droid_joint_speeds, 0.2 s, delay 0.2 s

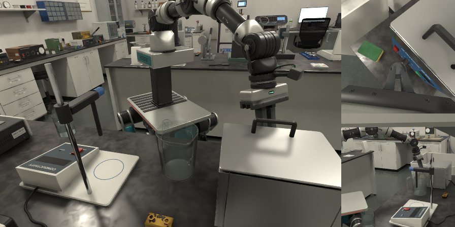R joints 4 74 -2 43 3 46 -1, 781 -64 88, 29 -2 -96, -9 -100 0, 15. Torso joints 277. Camera 1054 -517 433, -79 42 -45, 49 87 -5

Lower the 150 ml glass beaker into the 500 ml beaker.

[0.00, -0.07, 0.00, 0.04, 0.00, 0.04, 0.00, 0.81, 0.000]
